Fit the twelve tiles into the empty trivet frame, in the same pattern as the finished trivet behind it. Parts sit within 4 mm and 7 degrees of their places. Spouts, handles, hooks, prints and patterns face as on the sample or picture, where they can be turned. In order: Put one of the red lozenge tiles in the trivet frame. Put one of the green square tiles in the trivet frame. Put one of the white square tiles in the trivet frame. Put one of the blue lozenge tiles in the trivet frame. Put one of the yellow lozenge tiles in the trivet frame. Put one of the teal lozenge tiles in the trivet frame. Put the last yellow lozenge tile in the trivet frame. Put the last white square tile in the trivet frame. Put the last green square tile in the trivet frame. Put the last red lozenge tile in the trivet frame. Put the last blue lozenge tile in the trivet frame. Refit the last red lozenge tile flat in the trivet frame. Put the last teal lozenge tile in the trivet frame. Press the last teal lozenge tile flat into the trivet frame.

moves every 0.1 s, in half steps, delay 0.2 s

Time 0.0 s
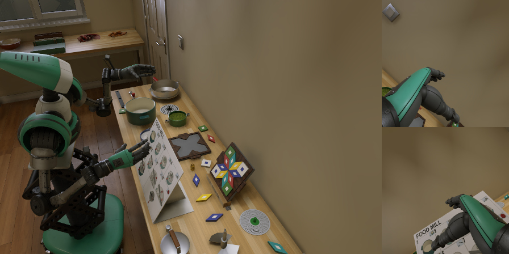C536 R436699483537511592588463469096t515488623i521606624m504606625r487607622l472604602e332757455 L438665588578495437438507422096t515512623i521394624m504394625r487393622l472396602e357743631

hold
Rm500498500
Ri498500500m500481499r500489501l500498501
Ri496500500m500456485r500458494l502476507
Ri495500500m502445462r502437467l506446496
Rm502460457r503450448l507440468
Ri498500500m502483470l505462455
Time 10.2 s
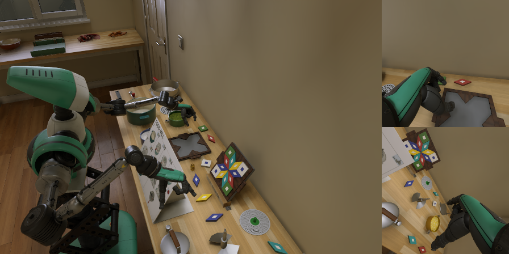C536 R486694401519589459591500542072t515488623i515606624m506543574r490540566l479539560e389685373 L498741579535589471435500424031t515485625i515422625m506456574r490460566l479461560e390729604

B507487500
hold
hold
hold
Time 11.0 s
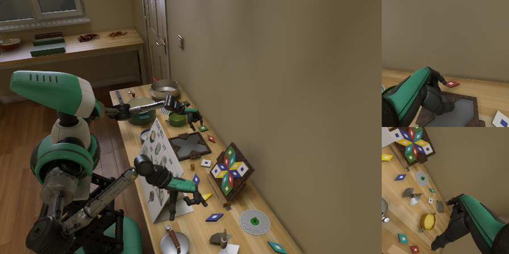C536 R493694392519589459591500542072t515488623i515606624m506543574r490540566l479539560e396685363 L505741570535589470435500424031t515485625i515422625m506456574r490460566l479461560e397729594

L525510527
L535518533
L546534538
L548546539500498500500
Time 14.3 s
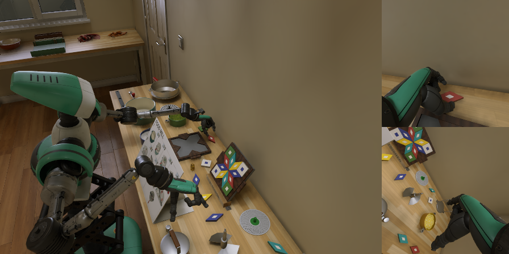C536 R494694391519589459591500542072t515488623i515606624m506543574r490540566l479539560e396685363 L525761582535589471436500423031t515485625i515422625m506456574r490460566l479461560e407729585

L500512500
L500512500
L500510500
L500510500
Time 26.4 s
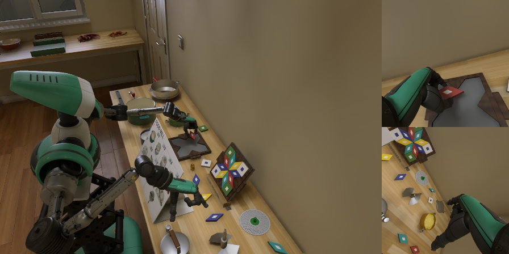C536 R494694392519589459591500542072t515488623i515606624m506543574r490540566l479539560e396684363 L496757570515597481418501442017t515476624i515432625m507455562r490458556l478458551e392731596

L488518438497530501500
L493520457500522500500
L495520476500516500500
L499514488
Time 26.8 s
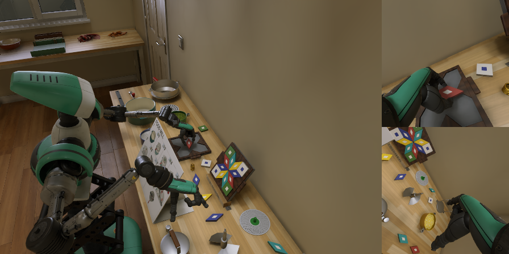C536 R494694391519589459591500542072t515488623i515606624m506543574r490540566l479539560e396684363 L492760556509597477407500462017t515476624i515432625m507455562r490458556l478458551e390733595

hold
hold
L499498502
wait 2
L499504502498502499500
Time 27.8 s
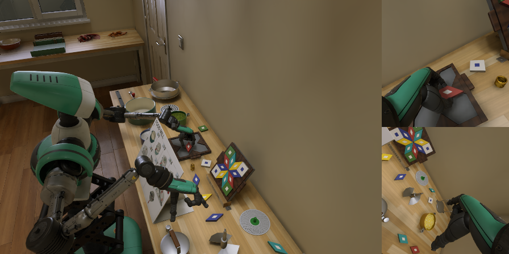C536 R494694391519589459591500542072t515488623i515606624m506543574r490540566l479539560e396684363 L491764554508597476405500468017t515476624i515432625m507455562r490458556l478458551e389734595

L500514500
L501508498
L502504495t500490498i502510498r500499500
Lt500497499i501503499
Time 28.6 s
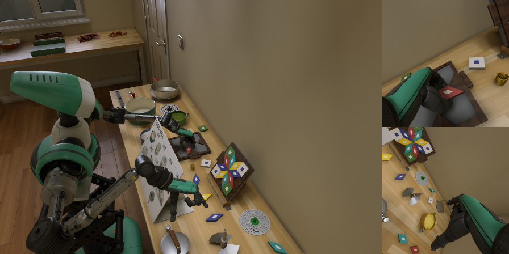C536 R494694391519589459591500542072t515488623i515606624m506543574r490540566l479539560e396684363 L492768554508597476405500468020t515477624i515430625m507455562r490458556l478458551e388735594

Lt501503500i500497500
Lt500502500m500501503r500501502l500501502
Li500498500m500502507r500501503l500501503
Lm500502508r500501507l501502506
L498498499m500501507l500501504
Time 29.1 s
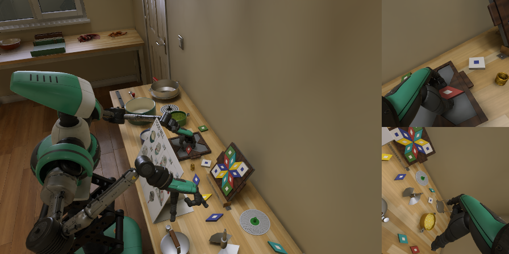C536 R494694391519589459591500542072t515488623i515606624m506543574r490540566l479539560e396684363 L492767554508597476405500468024t515480624i515427625m507455563r490459557l478458551e388735594

L498490499m500499505r500500504l500500503
L500482500r500500502l500500502e506490507
L500472500r500500502
L499466502500502500500t500503500i500497500r500500502
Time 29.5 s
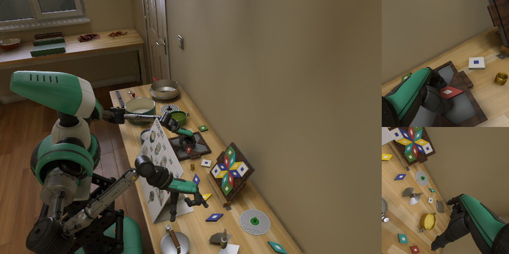C536 R494694391519589459591500542072t515488623i515606624m506543574r490540566l479539560e396684363 L491767554508597476405500468024t515481624i515426625m507457572r490460563l478460557e388735595

L502468505504508502500t500509500i500491500m499500501l501500501
L506474511507514503500t500509500i500491500
L511480520512522503500t500507500l500501501
L515482531514528504500l500501501
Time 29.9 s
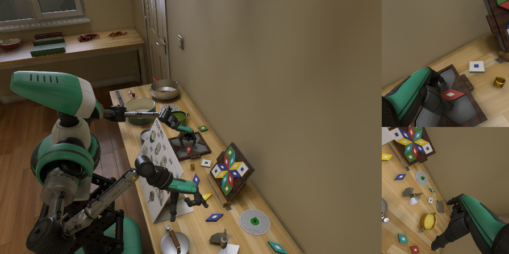C536 R494694391519589459591500542072t515488623i515606624m506543574r490540566l479539560e396685363 L492761554508597477405500470029t515484624i515422625m506456574r490460566l478460558e389732596

L520484539516532503500
L520486544517534501500
L520490544518536499500
L521492547518536499500
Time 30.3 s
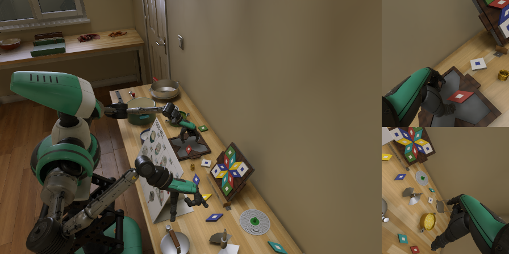C536 R494694391519589459591500542072t515488623i515606624m506543574r490540566l479539560e396685363 L494757560502599485401500488039t515491624i515416625m506456574r490460566l478461560e393728598

L521496547518536499500
L521496547519536497500
L519498546520536496500
L519500546518536495500
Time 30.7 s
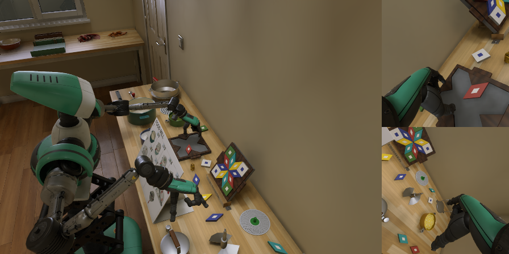C536 R494694391519589459591500542072t515488623i515606624m506543574r490540566l479539560e396684363 L499756570500600498401500514039t515491624i515416625m506456574r490460566l479461560e395724599

L519500546517536492500
L519502546517536492500
L518504548517536490500
L516506547517538490500
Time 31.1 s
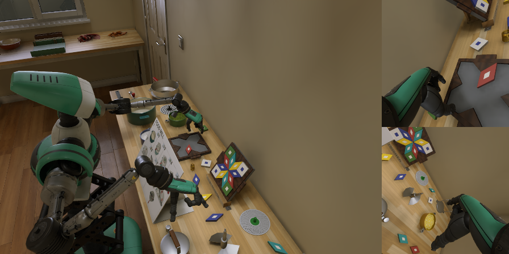C536 R494694391519589459591500542072t515488623i515606624m506543574r490540566l479539560e396684363 L503756580504599510408500539039t515491624i515416625m506456574r490460566l479461560e398721599

L516504547516538489500
L516506547515536487500
L517510549515536487500
L517512549515536487500
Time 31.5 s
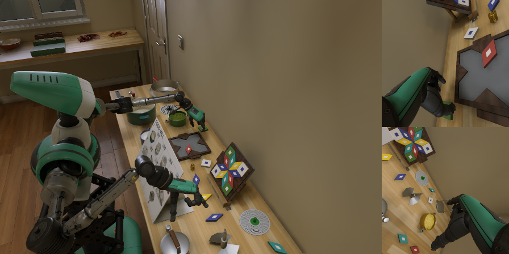C536 R494694391519589459591500542072t515488623i515606624m506543574r490540566l479539560e396684363 L507757590515597519421500561039t515491624i515416625m506456574r490460566l479461560e400719598

L516516547513536486500
L515520544512536483500
L513520539509532484500
L508522532508528488500
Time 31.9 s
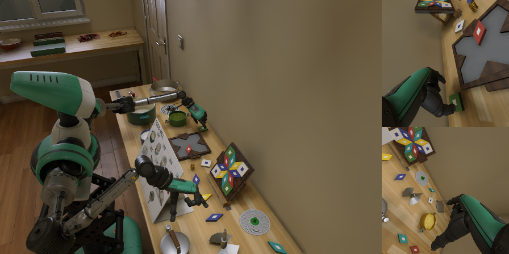C536 R494694391519589459591500542072t515488623i515606624m506543574r490540566l479539560e396684363 L511760600529593522439500579039t515491624i515416625m506456574r490460566l479461560e403718596

L504522520507522490500
L502520510506516492500
L501512503
hold
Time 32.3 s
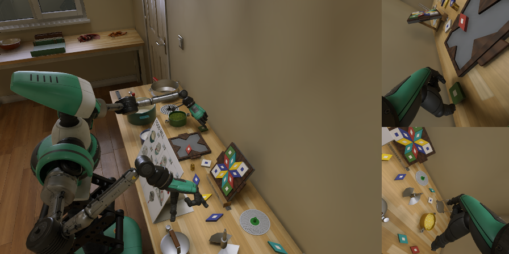C536 R494694392519589459591500542072t515488623i515606624m506543574r490540566l479539560e396684363 L514764607542589520456501590039t515491624i515416625m506456574r490460566l479461560e408717593

L500500500500500500500
hold
hold
L501506503
L501514503
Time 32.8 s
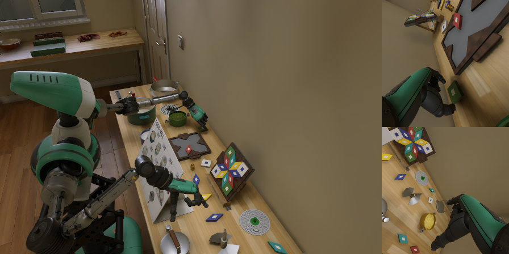C536 R494694391519589459591500542072t515488623i515606624m506543574r490540566l479539560e396685363 L514766607544588519459500591039t515491624i515416625m506456574r490460566l479461560e409717592

L501518503
L500518500t500498500i500501500
L500516500t501494500i501505500m500500499l500500499
L500512500t500498500i500502500m501500500l501500500
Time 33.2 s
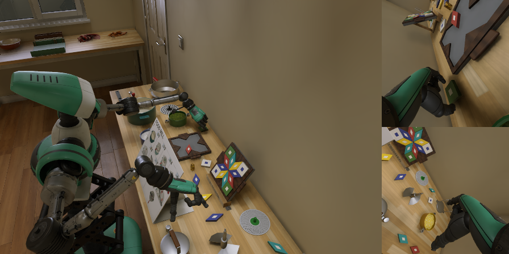C536 R494694391519589459591500542072t515488623i515606624m506543574r490540566l479539560e396685363 L514768608544588519459500591039t515491624i515416625m506456574r490460566l479461560e410717591

hold
L500500500i500499500
hold
Lt500495500i500505500
Lt500490500
Lt500495500i500505500
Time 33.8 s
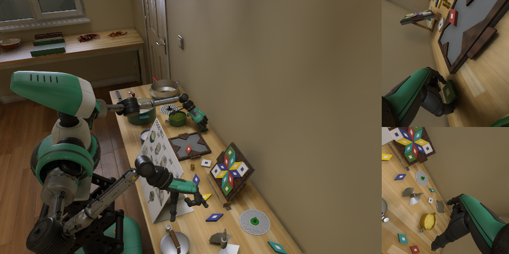C536 R494694391519589459591500542072t515488623i515606624m506543574r490540566l479539560e396685363 L514770608544588519459500591036t515488624i515419625m507456574r490460566l479461560e410717590

Lt500501500i500501500
Lt501497499i501507499m500500499r500500499l500500499
Lt501490499i501512499m500500497r500500497l500500498
Lt501485498i502514498l500500497
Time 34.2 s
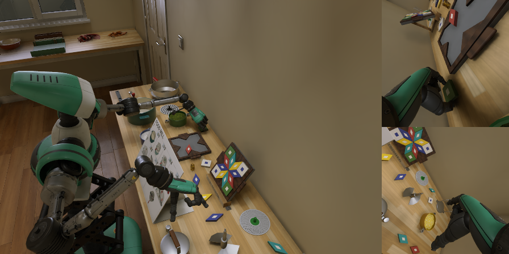C536 R494694391519589459591500542072t515488623i515606624m506543574r490540566l479539560e396685363 L514770608544588519459500591030t515484624i515422625m507456574r490460566l479461560e410717590

Lm500500497r500500497
L500496500t501484498i502515498m500500497r500500497l501499497
L500488500m500500497r500500497
L500478500i501515497m500500497r500500497l501499498
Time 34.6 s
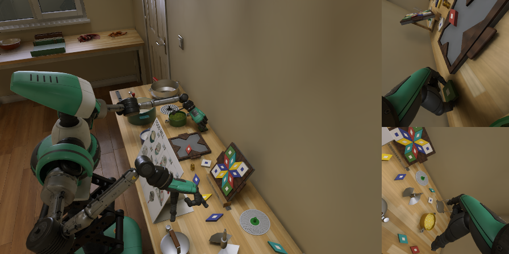C536 R494694391519589459591500542072t515488623i515606624m506543574r490540566l479539560e396685363 L514770608544588519459500591028t515483624i516424625m507456571r490460563l479461557e410717590

L498470499m500500497r500499497l500500498
L497464497502500501500
L492462490502502501500m500500497r500499498l500500498
L485464474504504502500
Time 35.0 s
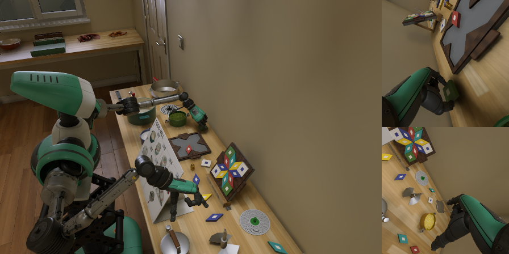C536 R494694392519589459591500542072t515488623i515606624m506543574r490540566l479539560e396685363 L514767607544588519459500591028t515483625i515424625m507456567r490460559l479460554e410717591

L476470456505504502500e457510531
L465478441505506502500m500499498r499499499l500499499
L459486429505508502500
L459496429505508502500
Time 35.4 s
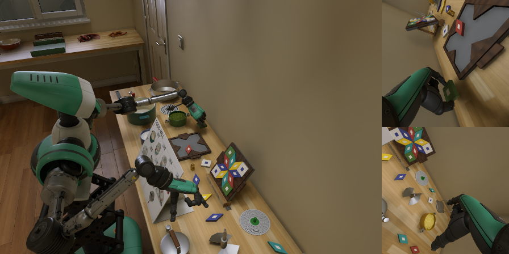C536 R494694392519589459591500542072t515488623i515606624m506543574r490540566l479539560e396685363 L512760603543588521461497592028t515483625i515425625m507456564r490459558l479460552e404718596

L465506436505506502500r500499499l500499499
L472514450504504502500
L482520468502504501500
L489518484502504501500
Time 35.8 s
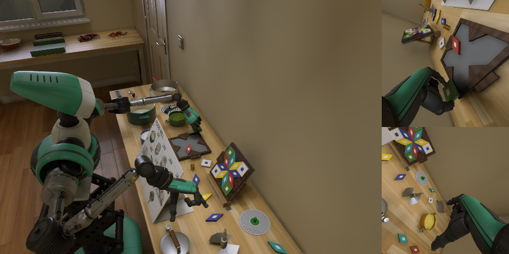C536 R494694391519589459591500542072t515488623i515606624m506543574r490540566l479539560e396685363 L504759589543587523465493593028t515483625i515425625m507455563r490458557l478459551e395721601

L496510494
hold
hold
hold
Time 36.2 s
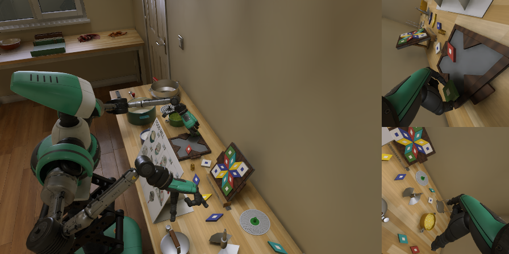C536 R494694392519589459591500542072t515488623i515606624m506543574r490540566l479539560e396685363 L501762584543587523467491594028t515483625i515425625m507455563r490457556l478458551e393723601

L502504496496498500500
L503510493494498499500
L502518495
L501520498
L500516500
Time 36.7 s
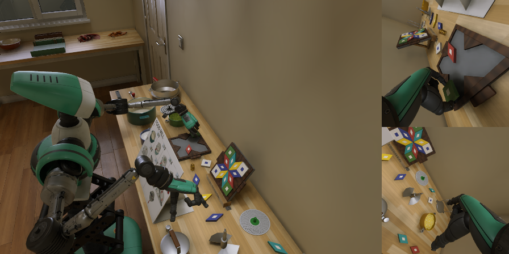C536 R494694392519589459591500542072t515488623i515606624m506543574r490540566l479539560e396685363 L501763583543588521467493594028t515483625i515425625m507455563r490457556l478458551e393723601

L500510500
L502506501
L505506504t501488498i501510498
Lt500496500i500503500
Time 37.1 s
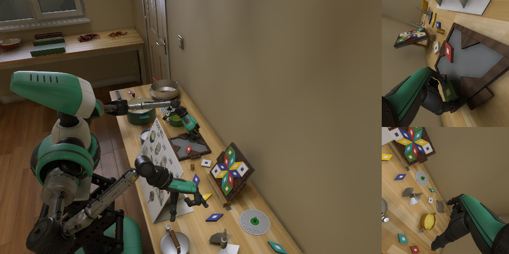C536 R494694391519589459591500542072t515488623i515606624m506543574r490540566l479539560e396685363 L501766583543588521467494594028t515483625i515425625m507455563r490457556l478458551e393724600

Lt499500500i500499500
Lt499501500i500499500
Lt499501500i500498500
Lt500502500i500498500
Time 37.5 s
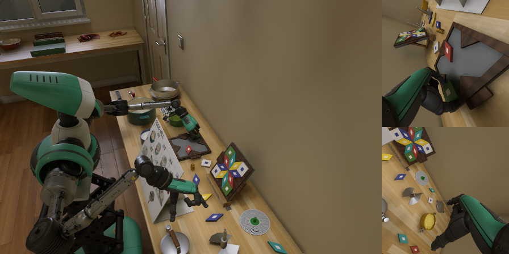C536 R494694391519589459591500542072t515488623i515606624m506543574r490540566l479539560e396685363 L502767584543588521467494594030t516485625i515424625m507455563r490457556l478458551e393725600

Lt500504499i500496500m500500502r500501501l500501501
Lm500501506r500503503
Lt500502500m500502507r500502506l501502505
Lm500501507l501501504
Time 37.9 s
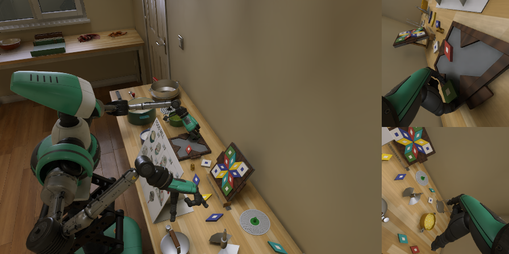C536 R494694391519589459591500542072t515488623i515606624m506543574r490540566l479539560e396685363 L502767584543588521467494594035t515488624i515420625m507455564r490458557l478459551e393725599

L500498500t500499500m499500505r500500503l501501506
L500490500t500499500m499499504r500500502
L498480499r500500502l500501503
L497470501r500500502
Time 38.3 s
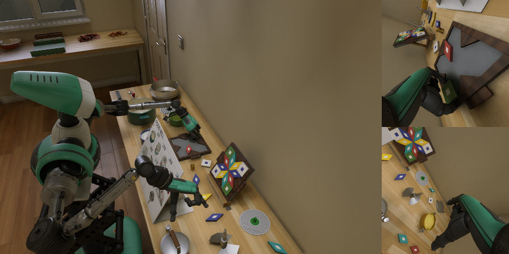C536 R494694391519589459591500542072t515488623i515606624m506543574r490540566l479539560e396685363 L502767584543588521467494594036t515489624i515419625m506457572r490460562l479460557e393725599

L501466498t500502500i500497500r500500502l500500501
L504466486500506500500r500500502
L506470468498512499500
L513474442498520499500
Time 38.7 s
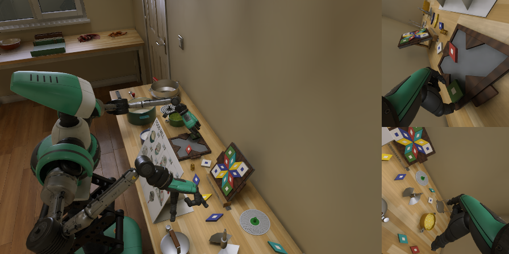C536 R494694392519589459591500542072t515488623i515606624m506543574r490540566l479539560e396685363 L502761583543588521467494594037t515489624i515417625m506456574r490460565l478461559e393723600

L518482420497524501500
L523488405497528501500
L523494396496530500500
L523498394496532500500
